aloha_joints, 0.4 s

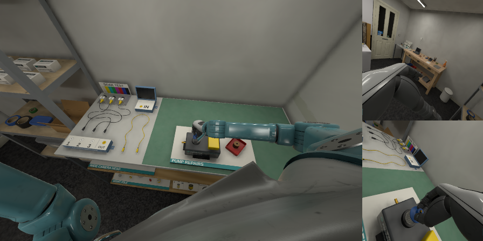R joints 19 54 -55 109 9 -56 70, 405 -285 959, 2 1 -100, 99 -11 2, 10, tips 15 34 124, 21 60 125, 3 59 125. L joints 31 -9 4 137 114 99 -100, 409 409 1358, 79 38 -48, 43 -90 0, 96, tips 15 12 123, 21 -106 124, 4 -106 125. Torso joints 521. Base. Head -26 51. Camera 87 -34 1573, 57 -28 -78, -44 -90 0
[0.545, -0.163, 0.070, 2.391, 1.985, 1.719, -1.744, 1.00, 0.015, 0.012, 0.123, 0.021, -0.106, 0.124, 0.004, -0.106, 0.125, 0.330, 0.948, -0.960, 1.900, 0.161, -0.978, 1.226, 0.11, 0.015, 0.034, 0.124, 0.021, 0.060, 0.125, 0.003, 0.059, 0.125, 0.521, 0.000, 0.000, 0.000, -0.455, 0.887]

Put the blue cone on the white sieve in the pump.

[0.545, -0.163, 0.070, 2.391, 1.985, 1.719, -1.744, 1.00, 0.015, 0.012, 0.123, 0.021, -0.106, 0.124, 0.004, -0.106, 0.125, 0.330, 0.947, -0.960, 1.900, 0.162, -0.978, 1.226, 0.15, 0.016, 0.031, 0.124, 0.021, 0.063, 0.125, 0.003, 0.062, 0.125, 0.521, 0.000, 0.000, 0.000, -0.454, 0.887]
